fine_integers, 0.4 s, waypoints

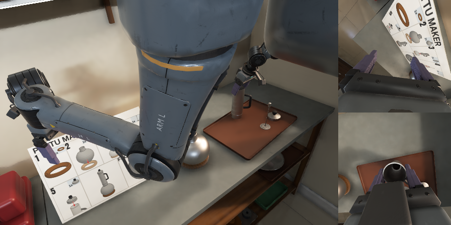R 592 -325 173, 36 7 -93, 17 -99 0, 57. L 448 471 322, 4 0 -100, 76 -65 3, 94. Base. Camera -102 341 712, 76 -30 -57, -44 -89 -12
59195,-32506,17269,-30409,-2614,-5834,5729,44819,47062,32159,28406,13064,634,9400,0,0,0

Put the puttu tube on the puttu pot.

55595,-21618,25553,-29746,-5393,-5710,4700,44839,47040,32164,28405,13062,636,9400,-7,11,0
